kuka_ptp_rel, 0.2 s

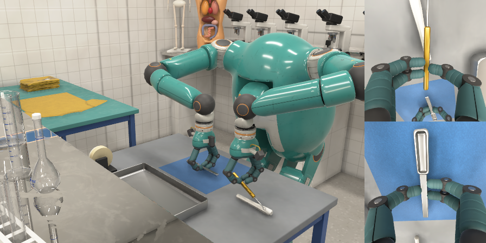R joints 98 34 -82 104 -102 80 92, 411 10 13, 1 1 -100, -100 0 -1, 8, tips 0 -15 129, 12 10 130, -12 10 130. L joints 99 72 -87 117 -93 73 49, 444 214 55, 0 1 -100, 95 -30 0, 4, tips 0 13 129, 12 -8 130, -12 -8 130. Torso joints 416. Base. Camera 1178 817 556, -61 -73 -31, -77 64 -1

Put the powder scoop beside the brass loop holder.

R: PTP_REL {A1 -0.48, A2 -0.33, A3 -0.37, A4 -0.55, A5 -0.45, A6 -0.34, A7 -0.34}
R: GRIP(6.6)
R: SET_thumb({thumb_x 0.0, thumb_y -4.4, thumb_z 2.1})
R: SET_index({index_x 0.0, index_y 3.6, index_z 1.7})
R: SET_middle({middle_x 0.0, middle_y 3.0, middle_z 1.1})
L: PTP_REL {A1 -0.16, A2 -0.93, A3 0.36, A4 5.02, A5 -1.77, A6 0.64, A7 14.36}
L: GRIP(0.0)
